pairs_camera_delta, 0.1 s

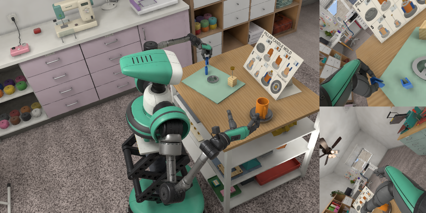R 350 33 1255, 29 -73 61, 95 14 -28, 96, tips 15 -12 123, 21 106 124, 4 106 125, -13 107 122, -28 104 102. L 353 -360 2218, 13 72 68, -95 30 -13, 6, tips 15 -30 124, 16 -59 126, 6 -44 68, -10 -40 60, -21 -39 54. Base. Camera 1369, -14 -73 -67

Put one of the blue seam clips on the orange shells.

R: position x=+0 y=+0 z=+0 | L: position x=-2 y=-9 z=-8 rotation rx=-0.1 ry=+0.0 rz=+0.0 grip=-6 thumb thumb_x=+2 thumb_y=-17 thumb_z=-5 index index_x=+2 index_y=+16 index_z=-6 middle middle_x=+0 middle_y=+0 middle_z=-3 ring ring_x=+0 ring_y=-1 ring_z=-3 little little_x=+0 little_y=-1 little_z=-2 | base forward=+0 left=+0 turn_left=+0.0
